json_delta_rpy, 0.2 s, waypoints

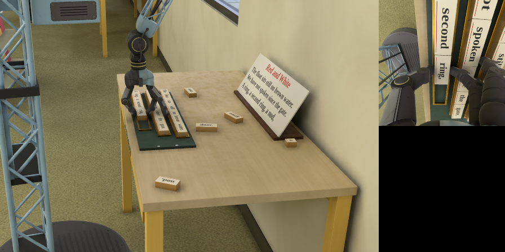R 364 116 37, 4 0 -100, 99 -17 4, 32, tips 0 -28 176, 30 95 176, 0 27 178, -30 96 176. Base. Camera -131 -1734 754, 33 87 -38, 94 -35 2

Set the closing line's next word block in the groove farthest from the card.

{"arm": {"position": {"x": -0.1, "y": -0.1, "z": -1.0}, "rotation": {"roll": 0.0, "pitch": 0.0, "yaw": 0.5}, "grip": 0.24, "thumb": {"thumb_x": 0.0, "thumb_y": -2.9, "thumb_z": 0.0}, "index": {"index_x": 0.0, "index_y": 0.5, "index_z": -0.3}, "middle": {"middle_x": 0.0, "middle_y": 1.6, "middle_z": 0.0}, "ring": {"ring_x": 0.0, "ring_y": 0.8, "ring_z": -0.8}}, "base": {"forward": 0.0, "left": 0.0, "turn_left": 0.1}}
